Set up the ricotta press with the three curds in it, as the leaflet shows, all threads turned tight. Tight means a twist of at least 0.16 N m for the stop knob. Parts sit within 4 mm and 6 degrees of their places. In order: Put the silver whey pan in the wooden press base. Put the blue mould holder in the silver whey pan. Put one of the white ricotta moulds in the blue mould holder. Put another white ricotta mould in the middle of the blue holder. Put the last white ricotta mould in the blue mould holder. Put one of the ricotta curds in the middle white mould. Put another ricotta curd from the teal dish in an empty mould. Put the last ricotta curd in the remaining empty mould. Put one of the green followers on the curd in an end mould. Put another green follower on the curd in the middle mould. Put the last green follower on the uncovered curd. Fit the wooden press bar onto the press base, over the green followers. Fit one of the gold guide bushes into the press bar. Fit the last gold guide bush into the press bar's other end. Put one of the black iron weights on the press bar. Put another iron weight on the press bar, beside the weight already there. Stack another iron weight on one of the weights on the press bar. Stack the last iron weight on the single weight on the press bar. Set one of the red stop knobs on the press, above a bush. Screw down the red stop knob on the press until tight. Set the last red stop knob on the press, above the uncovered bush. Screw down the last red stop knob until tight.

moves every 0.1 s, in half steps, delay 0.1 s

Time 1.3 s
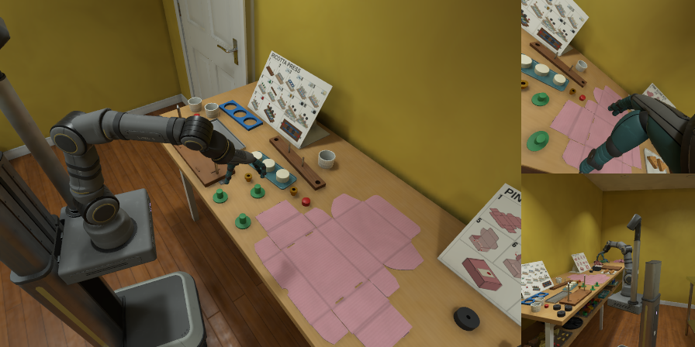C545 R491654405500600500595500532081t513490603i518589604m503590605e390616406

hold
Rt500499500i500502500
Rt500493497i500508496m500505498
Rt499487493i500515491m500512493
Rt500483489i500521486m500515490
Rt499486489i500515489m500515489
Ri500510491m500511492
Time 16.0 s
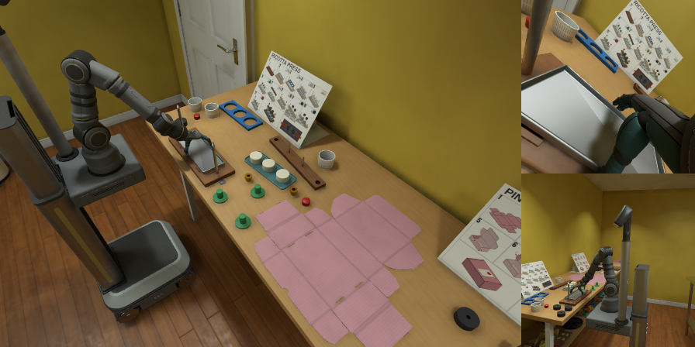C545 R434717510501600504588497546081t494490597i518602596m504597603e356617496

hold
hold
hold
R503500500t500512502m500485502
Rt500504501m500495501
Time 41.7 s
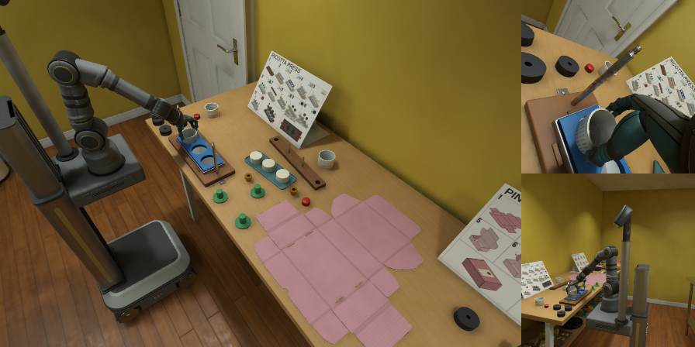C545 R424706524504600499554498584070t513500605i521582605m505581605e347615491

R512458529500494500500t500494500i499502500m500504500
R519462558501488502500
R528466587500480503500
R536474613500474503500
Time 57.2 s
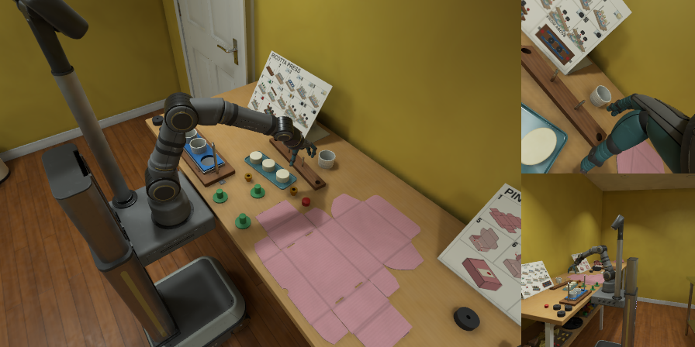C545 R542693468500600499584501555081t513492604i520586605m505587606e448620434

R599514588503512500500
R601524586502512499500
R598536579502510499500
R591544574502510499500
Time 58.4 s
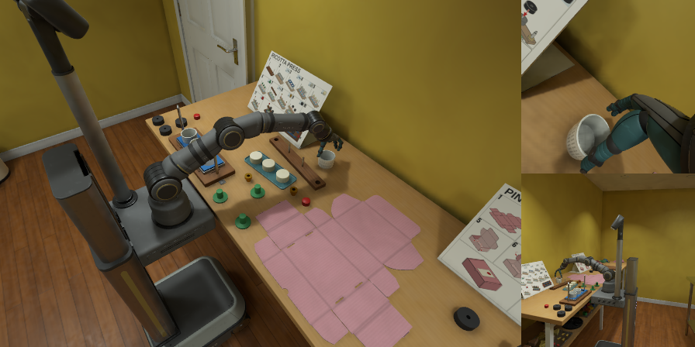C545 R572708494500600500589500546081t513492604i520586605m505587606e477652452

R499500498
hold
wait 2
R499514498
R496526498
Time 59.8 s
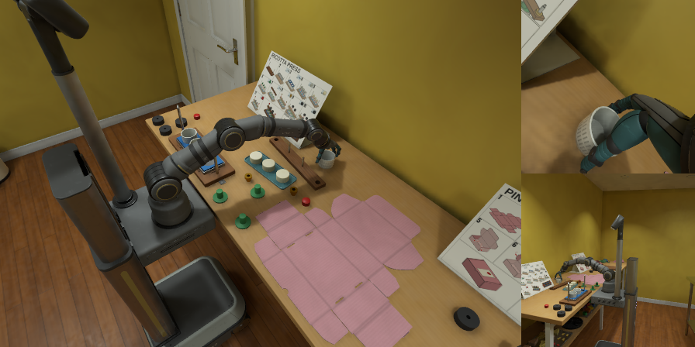C545 R571716493500600500589500546081t513492604i520586605m505587606e477653452

hold
hold
hold
R499498498
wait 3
Rt500502501i500499500m500498500
Rt500507501i500493500m500492500
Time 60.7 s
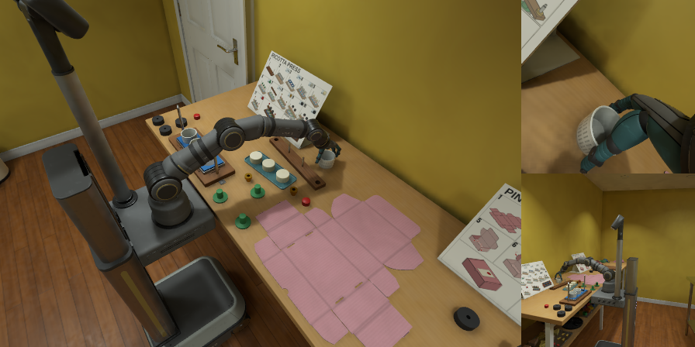C545 R571716493500600500589500546081t513492604i520586605m505587606e477653452

Rt500511500i500490500m500489500
Rt500510500i500492499m500489500
Rt500502499i500499499m500496499
Rt500499500m501500500
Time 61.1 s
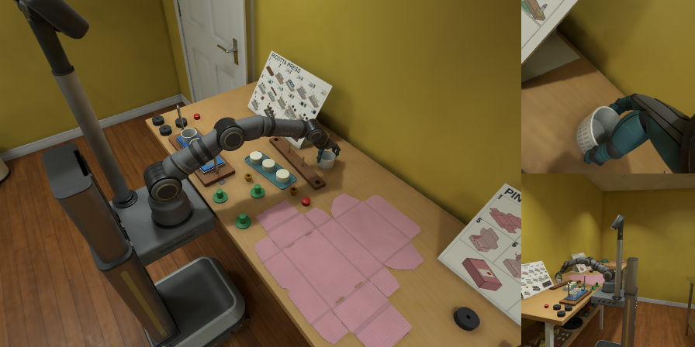C545 R571716493500600500589500546062t513502605i520577606m505577606e477653452

Rt500504501i500499501m500499500
Rt500509501i500496501m500496500
Rt500510500m500494499
R499498498t500509500i500495500
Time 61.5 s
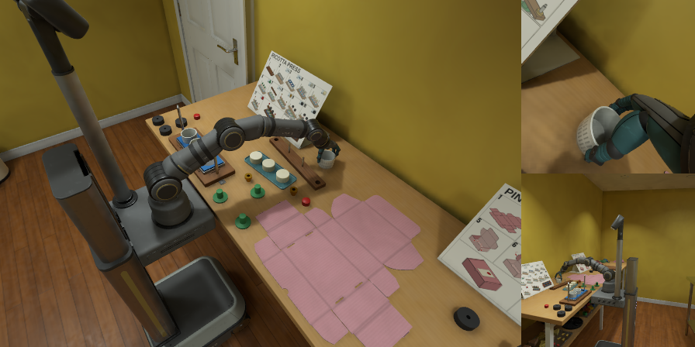C545 R571716493500600500589500546062t513503605i520577606m505577605e477653452

R499494498m500494500
R499486498t500509500m500494500
R496474501
R483462508
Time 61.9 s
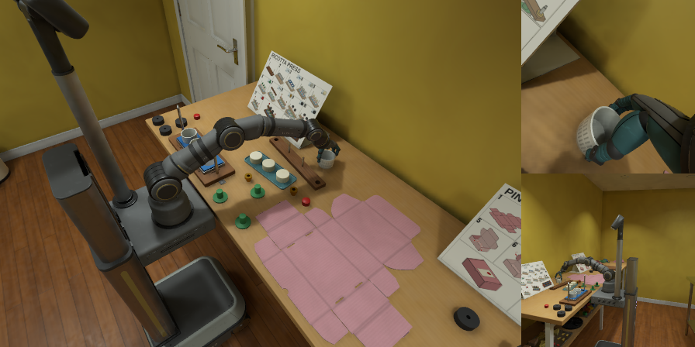C545 R571716493500600500589500546060t513503605i520576606m505576605e477653452

R467450513
R442438519
R421432522
R403434518
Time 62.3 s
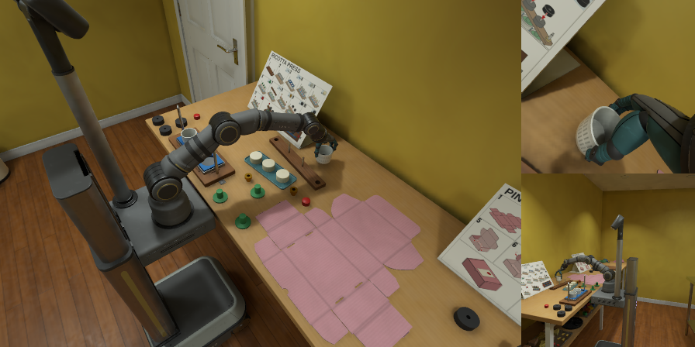C545 R567709495500600500589500546060t513503605i520576606m505576605e473646453

R394442513
R388458502
R390474494
R394494483
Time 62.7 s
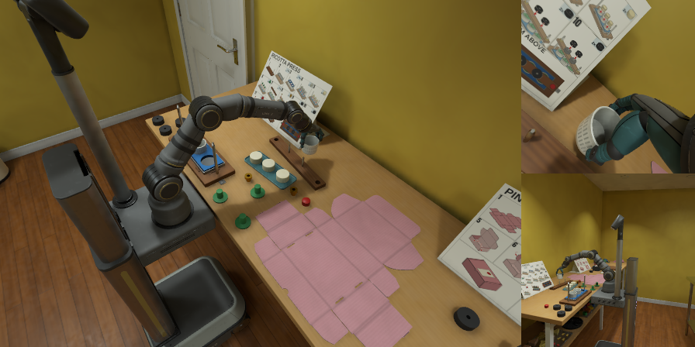C545 R550699498500600500589500546060t513503605i520576606m505576605e459632452

R403508475
R424516473
R443518475
R468514484
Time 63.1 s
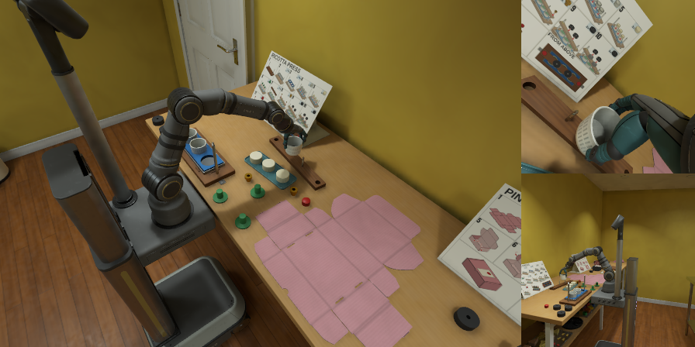C545 R534699495500600500589499546060t513503605i520576606m505576605e447623447

R486508491
hold
hold
hold
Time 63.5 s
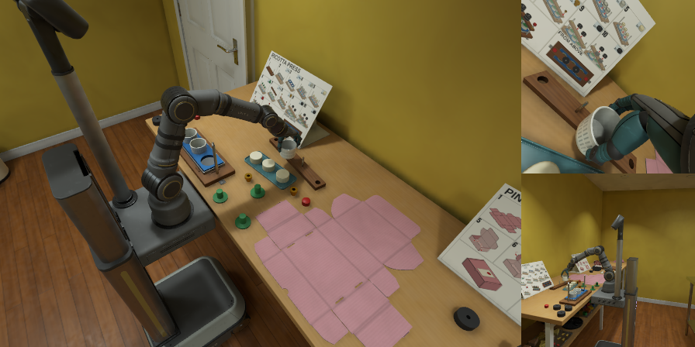C545 R530701492500600500589500546060t513503605i520576606m505576605e445621445

B496500500
B484500500
B467499500
B453498500
B447498500
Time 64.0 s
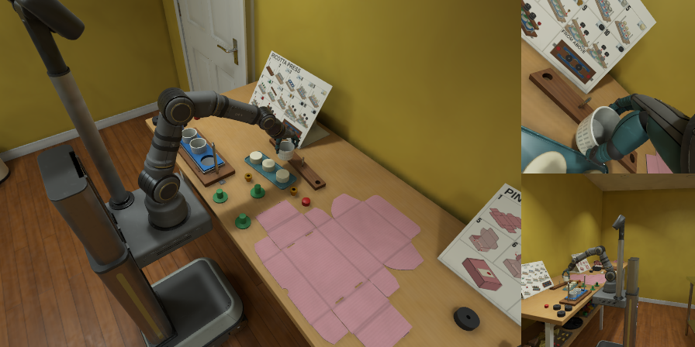C545 R526701489499600500589501546060t513503605i520576606m505576605e440621441

B448498500
B456498500
B470499500
B487499500
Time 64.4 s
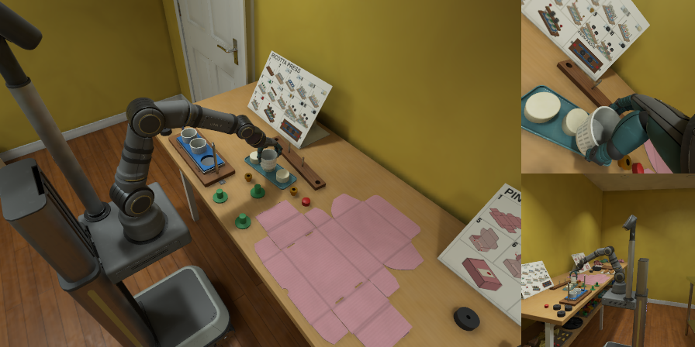C545 R508700476500600500589500546060t513503605i520576606m505576605e423621429

hold
hold
hold
hold
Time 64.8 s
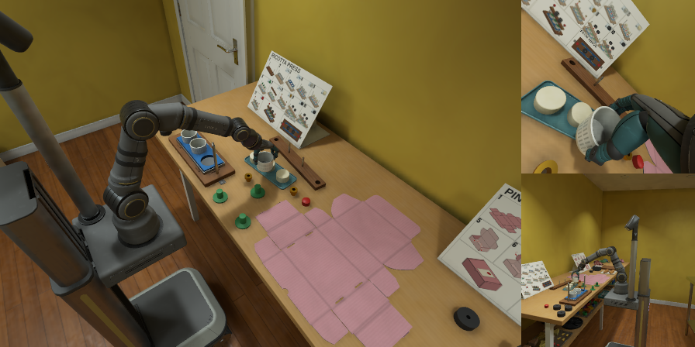C545 R506701474500600500589500546060t513503605i520576606m505576605e421621427

hold
hold
R502482499
R500468500500498500500
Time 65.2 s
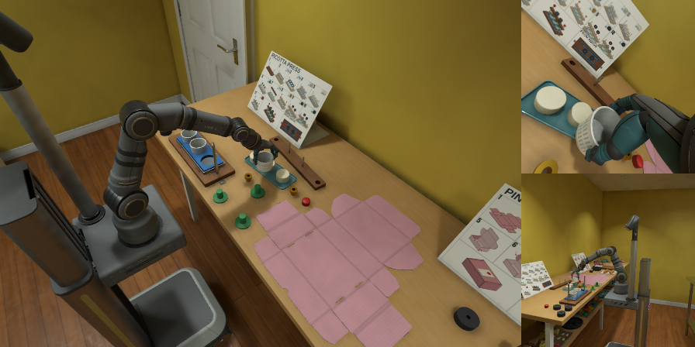C545 R506701474500600500589500546060t513503605i520576606m505576605e421621427

R491464504500494500500
R477472513500490500500
R452484529500484500500
R428490545500476500500
